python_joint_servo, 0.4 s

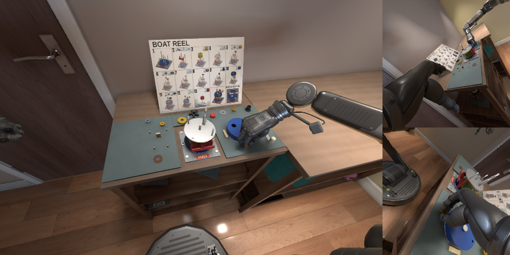R joints 100 80 -94 109 123 -70 -69, 395 -310 32, 1 0 -100, 0 100 0, 9, tips 15 34 125, 24 58 126, 6 59 125, -10 41 60, -22 40 54. L joints 88 100 -71 108 154 -62 -68, 388 344 186, 21 -45 -87, -37 78 -50, 96, tips 15 12 123, 21 -106 124, 4 -106 125, -13 -107 122, -28 -104 102. Torso joints 181. Base. Head -13 40. Camera 156 -19 460, 63 -17 -76, -22 -97 4
right.servo_j([1.737, 1.392, -1.649, 1.894, 2.140, -1.215, -1.206])
right.gripper.move(0.009)
right.move_thumb(0.015, 0.034, 0.125)
right.move_index(0.024, 0.058, 0.126)
right.move_middle(0.006, 0.059, 0.125)
right.move_ring(-0.010, 0.041, 0.060)
right.move_little(-0.022, 0.040, 0.054)
left.servo_j([1.541, 1.742, -1.241, 1.893, 2.684, -1.082, -1.192])
left.gripper.move(0.096)
left.move_thumb(0.015, 0.012, 0.123)
left.move_index(0.021, -0.106, 0.124)
left.move_middle(0.004, -0.106, 0.125)
left.move_ring(-0.013, -0.107, 0.122)
left.move_little(-0.028, -0.104, 0.102)
torso.move(0.181)
base.move(0.000, 0.000, 0.000)
head.move(-0.227, 0.697)

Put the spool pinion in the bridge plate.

right.servo_j([1.829, 1.378, -1.549, 2.007, 2.171, -1.300, -1.014])
right.gripper.move(0.000)
right.move_thumb(0.015, 0.042, 0.123)
right.move_index(0.023, 0.054, 0.125)
right.move_middle(0.006, 0.056, 0.125)
right.move_ring(-0.011, 0.042, 0.058)
right.move_little(-0.021, 0.040, 0.054)
head.move(-0.230, 0.697)
